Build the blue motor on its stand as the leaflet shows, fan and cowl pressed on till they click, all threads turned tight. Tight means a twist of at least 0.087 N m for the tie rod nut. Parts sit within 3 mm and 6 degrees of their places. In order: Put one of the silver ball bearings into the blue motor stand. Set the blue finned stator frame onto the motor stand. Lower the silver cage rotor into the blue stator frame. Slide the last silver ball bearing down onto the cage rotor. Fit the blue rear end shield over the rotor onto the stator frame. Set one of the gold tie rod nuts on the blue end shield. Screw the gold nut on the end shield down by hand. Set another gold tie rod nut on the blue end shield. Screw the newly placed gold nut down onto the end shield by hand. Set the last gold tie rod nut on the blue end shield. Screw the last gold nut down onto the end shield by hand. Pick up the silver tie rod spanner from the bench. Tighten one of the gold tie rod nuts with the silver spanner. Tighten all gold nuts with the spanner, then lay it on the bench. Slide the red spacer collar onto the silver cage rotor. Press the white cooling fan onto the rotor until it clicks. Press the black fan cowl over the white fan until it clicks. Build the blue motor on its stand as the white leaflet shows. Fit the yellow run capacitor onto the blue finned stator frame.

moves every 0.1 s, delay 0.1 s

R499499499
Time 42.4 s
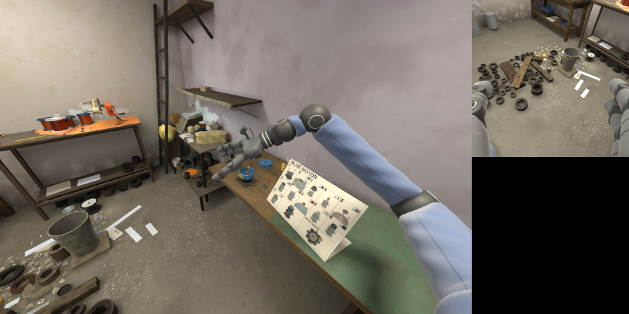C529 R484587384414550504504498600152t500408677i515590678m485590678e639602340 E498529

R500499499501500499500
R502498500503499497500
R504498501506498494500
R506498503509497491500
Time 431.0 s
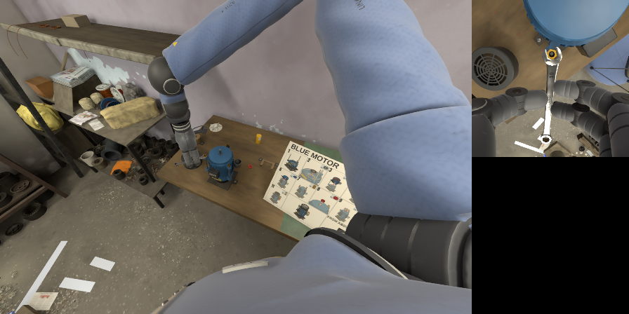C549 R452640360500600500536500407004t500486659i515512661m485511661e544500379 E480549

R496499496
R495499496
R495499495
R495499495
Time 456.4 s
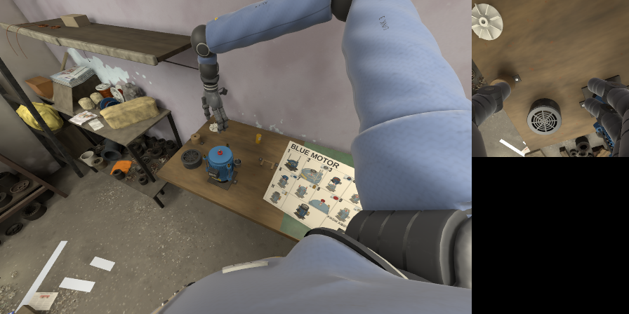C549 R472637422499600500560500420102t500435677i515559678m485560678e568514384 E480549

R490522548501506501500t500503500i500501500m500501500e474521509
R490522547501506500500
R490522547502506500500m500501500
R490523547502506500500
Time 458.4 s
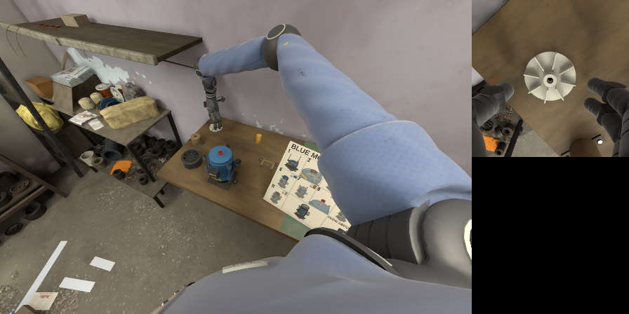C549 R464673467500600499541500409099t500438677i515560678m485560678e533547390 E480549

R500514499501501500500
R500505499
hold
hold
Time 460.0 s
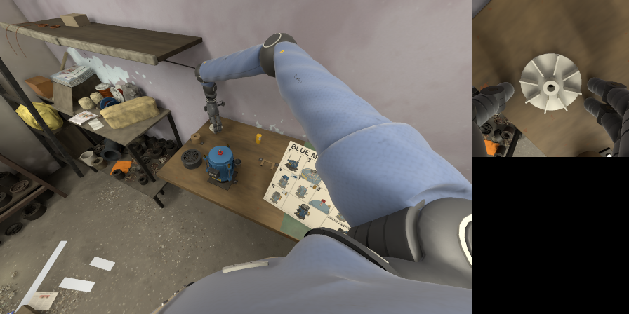C549 R464678467500600500540500408096t500440677i515558678m485558678e533550390 E480549

Rt500503500i500495500m500495500
R500499498i500495500m500495500
Rt500502500i500495500m500495500
Rt500503500i500495500m500495500
Rt500504500i500495500m500495500
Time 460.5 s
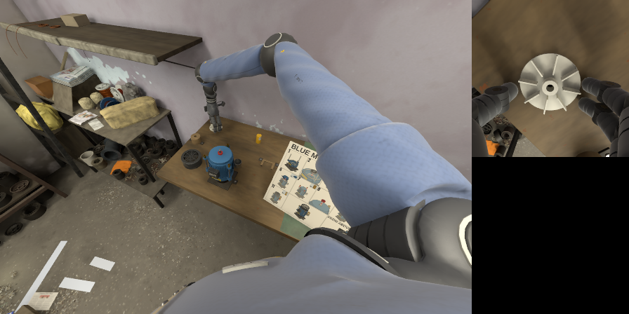C549 R464678467500600500540500408083t500445677i515551678m485550678e533550390 E480549

Rt500505500i500495500m500495500
Rt500505500i500495500m500495500
Rt500505500i500495500m500495500
Rt500505500i500495500m500495500
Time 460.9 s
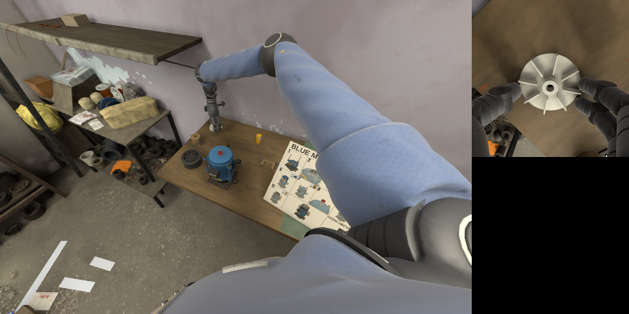C549 R464678467500600500540500408072t500450677i515546678m485545678e533550390 E480549

Rt500505500i500495500m500495500
Rt500505500i500495500m500495500
Rt500505500i500495500m500495500
Rt500505500i500495500m500495500
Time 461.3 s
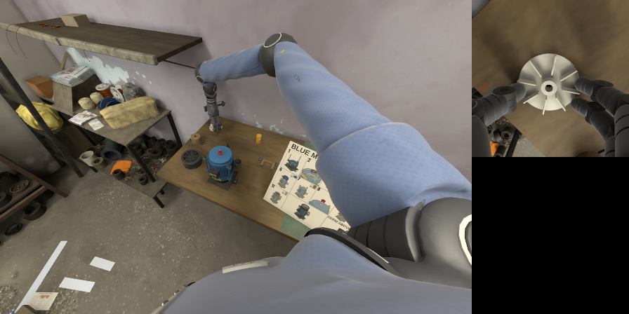C549 R464678467500600500540500408062t500456677i515541678m485539678e533550390 E480549

Rt500505500i500495500m500495500
Rt500501500i500499500m500495500
Rt500505499i500496499m500496499
Rt500514497i500490498m500490498
Rt500522495i500484497m500484496
Rt500524494i500482497m500483496
Ri500482496
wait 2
R500491498
R500481497
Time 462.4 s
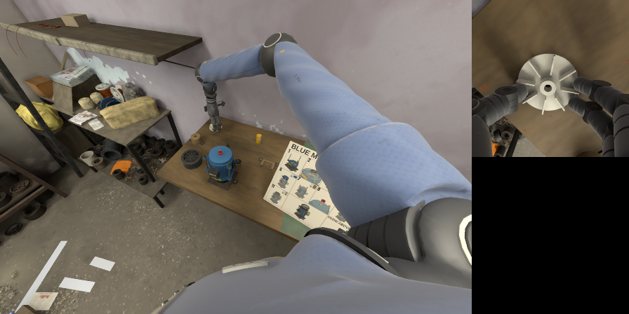C549 R464677467500600500540500408058t500458677i515540678m485537678e533549390 E480549

R501471492
R502465485500501500500
R504465472
R506469460499501500500
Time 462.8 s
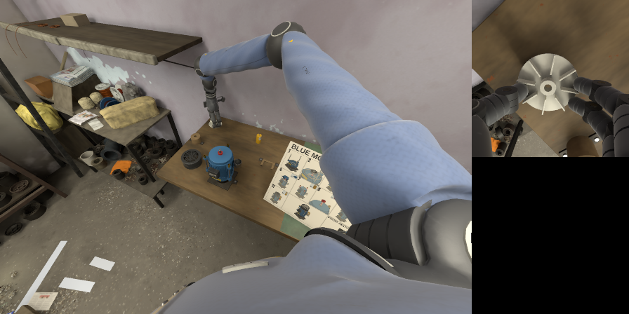C549 R465665462500600501539501408058t500458677i515540678m485537678e542539390 E480549

R507473455499501500500
R507475453499501500500e529481497
R506475453499501500500
R506475453499501499500
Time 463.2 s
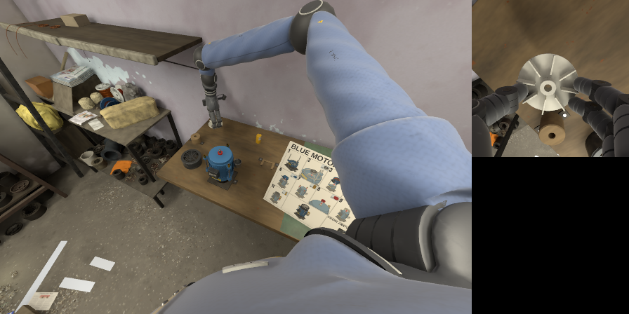C549 R468654443499600501538501407058t500458677i515540678m485537678e557529388 E480549

R507475453499502499500
R507475453
R507476453498501500500e520488495
R507475453e519486494
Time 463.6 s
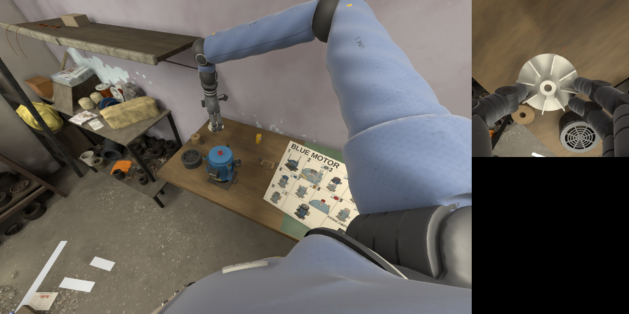C549 R471643423500600501536501407058t500458677i515540678m485537678e569522386 E480549

R507475453499501500500e515477491
R507476453499502499500e511470489
R507475453e511476490
R507475453498501500500e514483491
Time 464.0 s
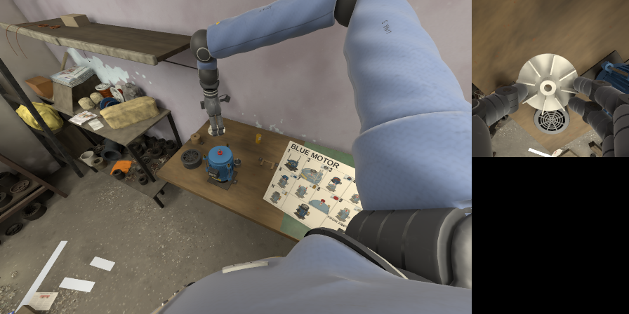C549 R474633403500600501534501406058t500458677i515540678m485537678e575510381 E480549

R507476453498501500500
R507475453e512485492
R507476453499501499500e507471486
R506477454499502499500e505470485
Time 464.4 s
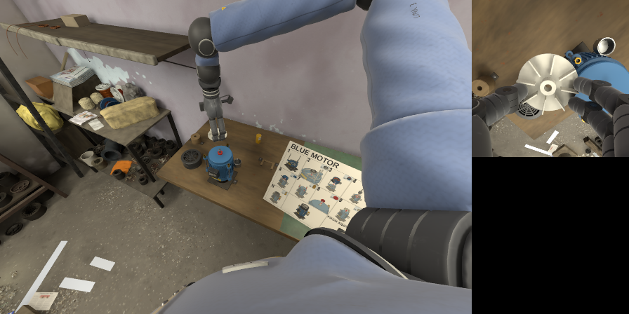C549 R477623384499600501533501406058t500458677i515540678m485537678e580501376 E480549

R506483457e506483490
R505491464499501500500e506494496
R503501477
R501508489
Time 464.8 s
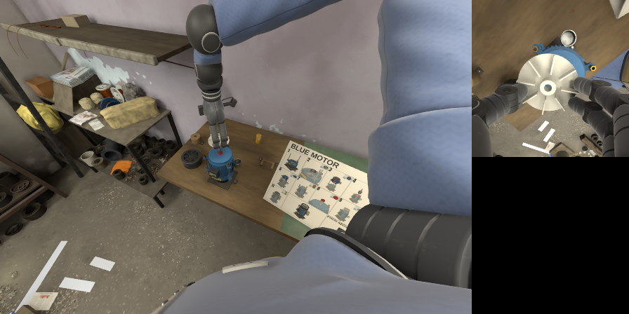C549 R480617368499600501531502405058t500458677i515540678m485537678e582495374 E480549

R499507495
R499502497499501499500
hold
hold
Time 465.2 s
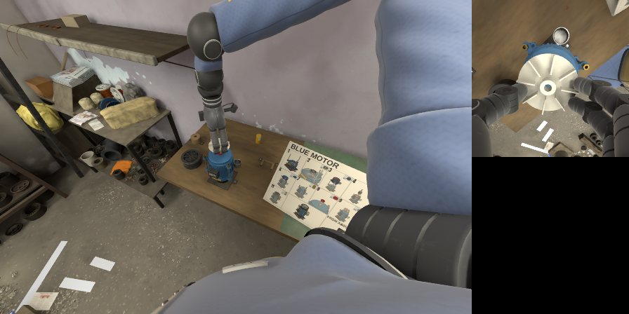C549 R480620366500600500530500405058t500458677i515540678m485537678e581497374 E480549

R499503497
R499508497501499499500
R499509497
R498507498
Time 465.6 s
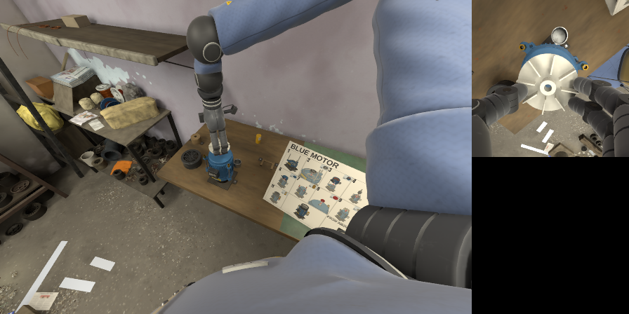C549 R480622365501600501531500405058t500458677i515540678m485537678e579498375 E480549

R499504498
hold
hold
hold
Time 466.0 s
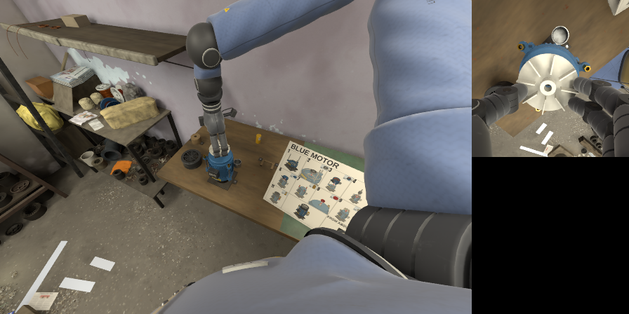C549 R480624365501600501531500405058t500458677i515540678m485537678e579499376 E480549

hold
R499500499501500499500
R499502498
R499503498
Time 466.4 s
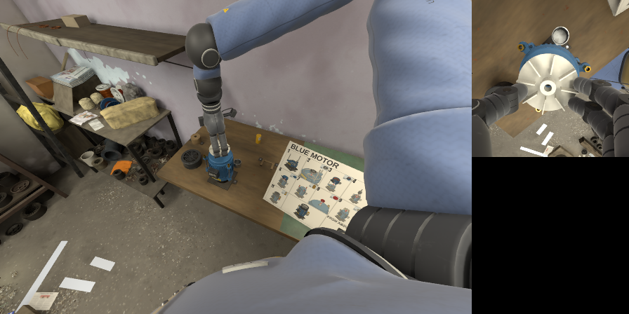C549 R480625365502600501531501405058t500458677i515540678m485537678e578499376 E480549

R499503499
R499503499
R499504498
R499503498
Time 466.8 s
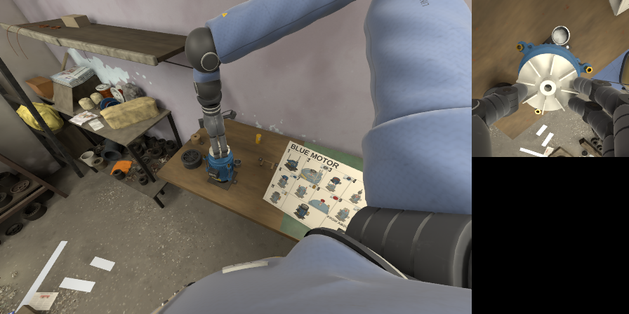C549 R480627365502600501531501405058t500458677i515540678m485537678e577500377 E480549

R499503499
R499504499
R499504498
R499503498e500502500
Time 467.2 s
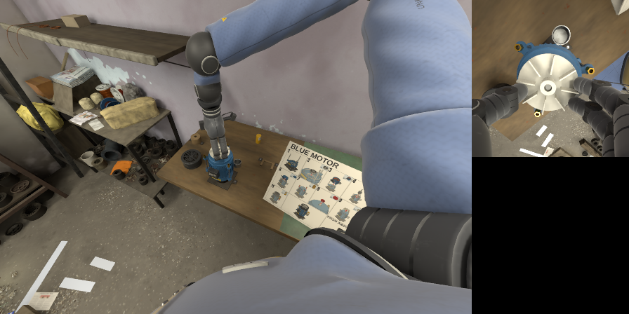C549 R480629365502600502531501405058t500458677i515540678m485537678e577502378 E480549

R499503499
R499499498
hold
R499499499
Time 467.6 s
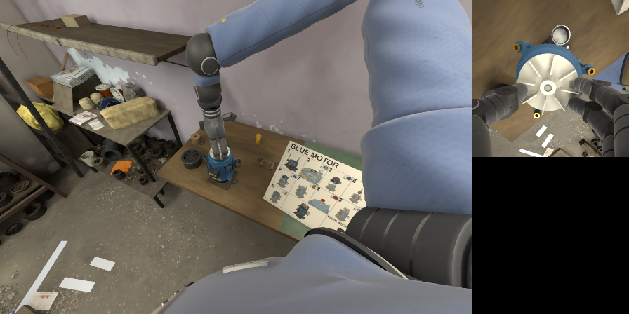C549 R480629365502600501531501405058t500458677i515540678m485537678e576501377 E480549

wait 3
R499502498
R499506498
R499509499
R499512499
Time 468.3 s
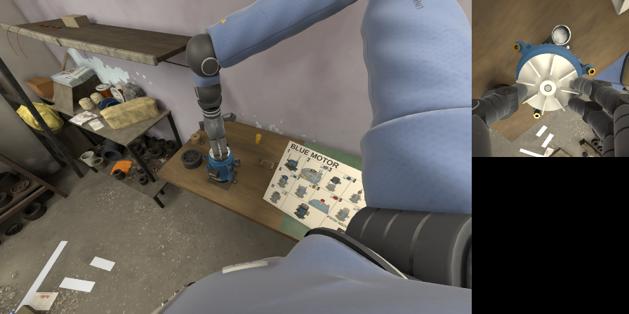C549 R480629365502600502531501405058t500458677i515540678m485536678e576501378 E480549

R499514499
R499516499
R499516500
hold
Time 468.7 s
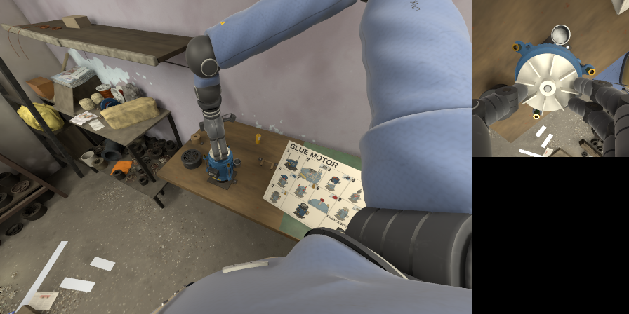C549 R480630366502600501531500405058t500458676i515541677m485536677e576502379 E480549

R500513499501501500500
R500509499
R500506499
R500504498
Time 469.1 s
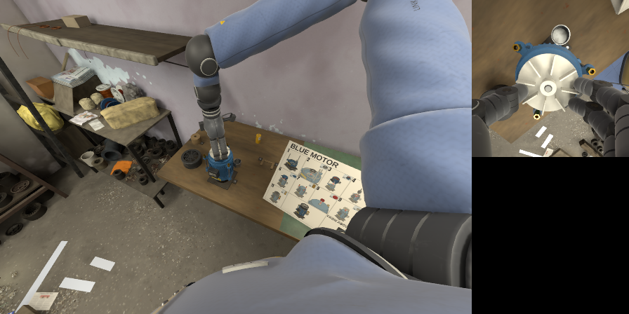C549 R480630366503600501530500405058t500458676i515541677m485537678e576502379 E480549

R500503498
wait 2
R499500499t500519495i500485498m500487497
R499498499t500504499i500499500m500501500
Rt500486501i500514501m500517501
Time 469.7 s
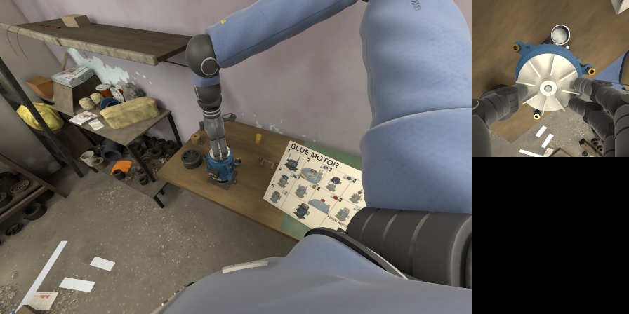C549 R480629365503600501530500405058t500458676i515541677m485537678e576502378 E480549

R499497498t500480500i500519500m500523500
R500492498t500477500i500520500m500523500
R500486498t500487499i500510500m500511499
R500480498t500497500i500503500m500503500
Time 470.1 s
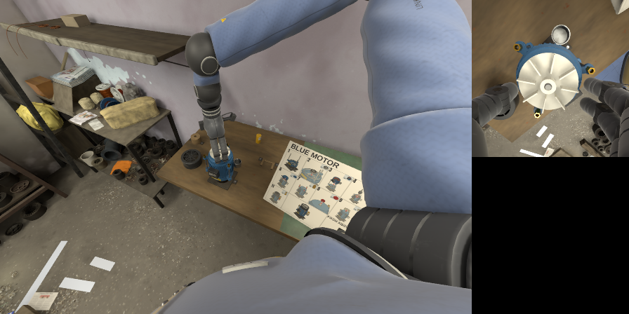C549 R480627365502600501530501405099t500438677i515559678m485559678e577500377 E480549

R499477498
R498480498t500502500e505489494
R498487499e504492496
R499493499
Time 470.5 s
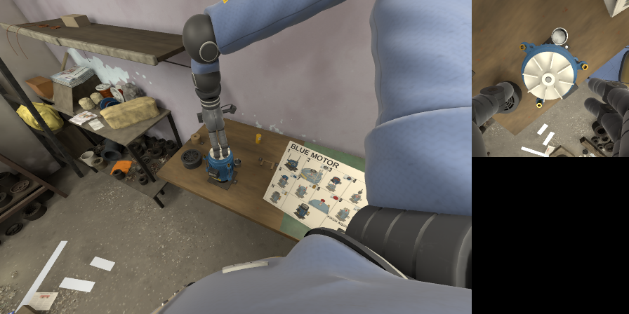C549 R480619365502600502530501405100t500438677i515561678m485560678e579495374 E480549

hold
hold
R492499501501497498500t500495500i500504500m500505500
R483500505501495496500t500487500i500513500m500513500
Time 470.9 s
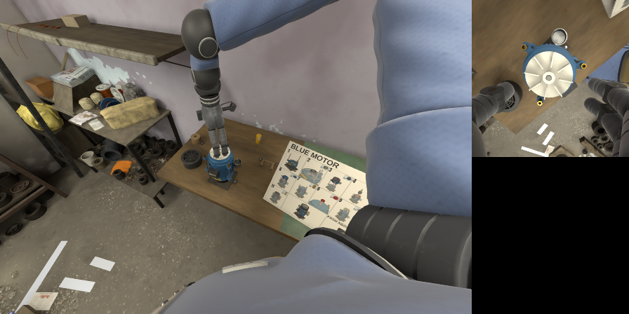C549 R480618365503600502530501405100t500438676i515561678m485560678e576494374 E480549

R472501509502492494500t500486500i500513500m500513500
R465502512504490492500t500491500
R460502514505488490500e429489498
R457502515506487490500e425490494
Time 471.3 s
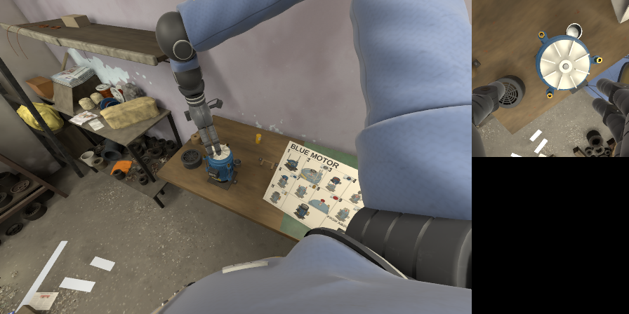C549 R467619370512599506543500410126t500425677i515573678m485573678e551491375 E480549

R455502516507487490500i500501500e424493490
R455503517508486490500e423496486
R456508516509485490500
R458514515510484490500
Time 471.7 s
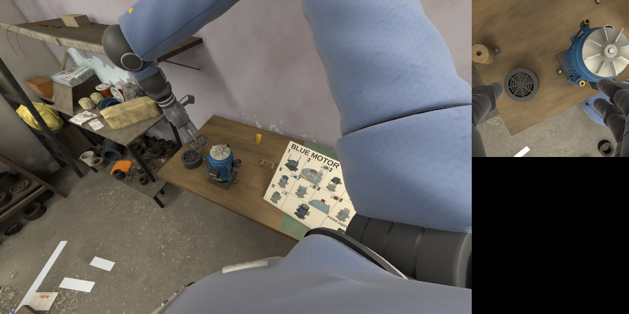C549 R449621379525595519561500421127t500424677i515574678m485574678e518488369 E480549

R466526511512482489500
R476538507513481490500e434520482
R487546502512483492500e439515477
R496547499512485493500e444514476
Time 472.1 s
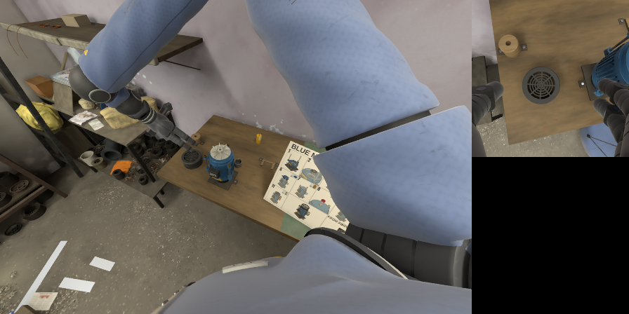C549 R436634384532586541579499439127t500424677i515574678m485574678e490494360 E480549

R501543497511487494500e454522484
R502539497509488496500e465528491
R502531499507491497500e478529499
R502521499505494498500e488526504
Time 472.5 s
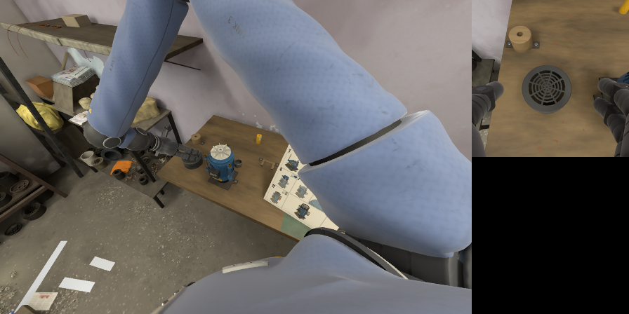C549 R436653385530576558589499455127t500424677i515574678m485574678e473505356 E480549

R501511499503496499500e495516504
hold
hold
hold
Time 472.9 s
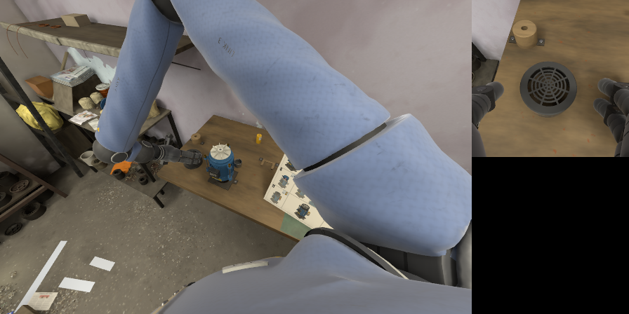C549 R436657385528573562591500459127t500424677i515574678m485574678e472508356 E480549

hold
hold
hold
R501499499
R501499499
